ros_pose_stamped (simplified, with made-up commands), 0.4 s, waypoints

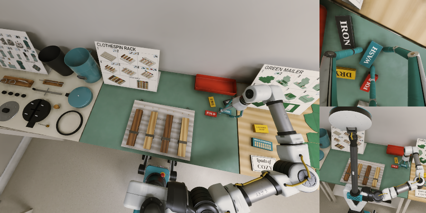R 623 -403 833, 1 0 -100, -100 10 -1, 67, tips 0 -40 200, 35 20 199, -34 19 200. Base. Camera 276 1 1638, 35 7 -93, 18 -98 -1
pose: {position: {x: 0.6230, y: -0.4035, z: 0.8333}, orientation: {x: -0.671, y: 0.741, z: -0.002, w: 0.001}}
gripper: {position: 0.0668}
thumb: {thumb_x: 0.0000, thumb_y: -0.0399, thumb_z: 0.2000}
index: {index_x: 0.0347, index_y: 0.0200, index_z: 0.1993}
middle: {middle_x: -0.0342, middle_y: 0.0195, middle_z: 0.1998}
base: {forward: 0.0000, left: 0.0000, turn_left: 0.000}

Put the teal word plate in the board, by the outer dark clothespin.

pose: {position: {x: 0.6233, y: -0.4035, z: 0.8325}, orientation: {x: -0.671, y: 0.741, z: -0.002, w: 0.002}}
gripper: {position: 0.0572}
thumb: {thumb_x: 0.0000, thumb_y: -0.0339, thumb_z: 0.1990}
index: {index_x: 0.0307, index_y: 0.0180, index_z: 0.1993}
middle: {middle_x: -0.0292, middle_y: 0.0175, middle_z: 0.1988}
base: {forward: 0.0000, left: -0.0005, turn_left: 0.000}
